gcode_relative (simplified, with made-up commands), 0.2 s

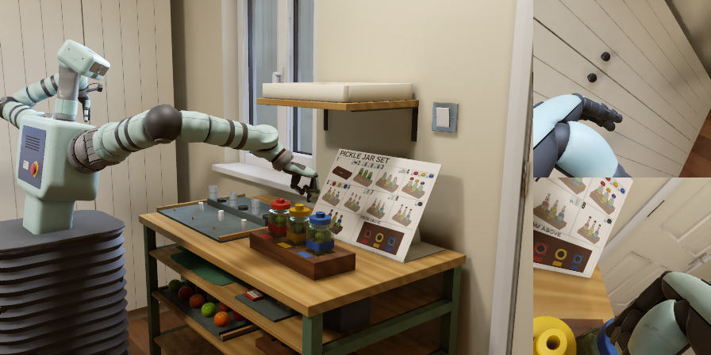R 484 -639 186, 12 -9 -99, 63 -76 14, 0, tips 18 37 68, 15 38 104, 5 37 62. L 305 467 347, 0 -1 -100, -41 -91 1, 81, tips 13 10 103, 18 -89 104, 3 -90 105. Base. Camera -506 -1668 525, 62 76 -19, 77 -63 -1

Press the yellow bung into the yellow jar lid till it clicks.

T1 G91 G1 X3.3 Y29.6 Z0.0 A-0.1 B-0.1 C-0.4 S0.0
